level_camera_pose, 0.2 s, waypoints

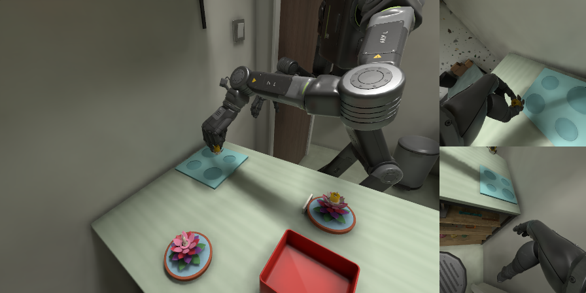R 187 400 909, 0 100 0, -96 0 -29, 96, tips 15 -12 123, 21 106 124, 4 106 125, -13 107 122, -28 104 102. L -48 350 570, -4 100 8, 88 0 47, 7, tips 15 -31 124, 16 -60 126, 7 -45 63, -10 -42 56, -22 -42 51. Base. Camera 492, -5 53 85, 100 10 0
R547600477500600500404500471096t500500500i500500500m500500500r500500500l500500500 L488588393496600508588500547007t500500500i500500500m500500500r500500500l500500500 B500500500

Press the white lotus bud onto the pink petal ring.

L484587378496600507585500553000t502486496i502513496r500498499
